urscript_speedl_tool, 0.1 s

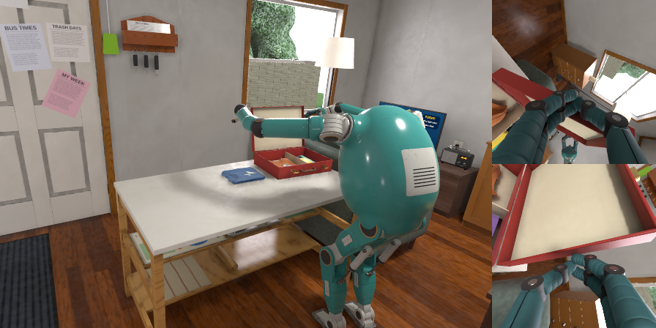R 436 433 2124, -84 46 28, -27 -81 53, 0, tips 0 -5 145, 12 4 146, -12 3 146. L 44 429 1915, 23 47 85, -28 -81 52, 0, tips 0 6 145, 12 -3 146, -12 -2 146. Base. Camera 684, 2 34 94, 100 -6 0

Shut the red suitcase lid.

speedl(in_tool([0.024, -0.017, -0.028, 0.05, -0.02, 0.07]), a=5) # right
rq_move(255) # right
set_thumb([0.000, 0.000, 0.000]) # right
set_index([0.000, 0.000, 0.000]) # right
set_middle([0.000, 0.000, 0.000]) # right
speedl(in_tool([-0.029, -0.016, -0.024, 0.05, 0.00, -0.09]), a=5) # left
rq_move(255) # left
set_thumb([0.000, 0.000, 0.000]) # left
set_index([0.000, 0.000, 0.000]) # left
set_middle([0.000, 0.000, 0.000]) # left
set_base([0.000, 0.000, 0.00])
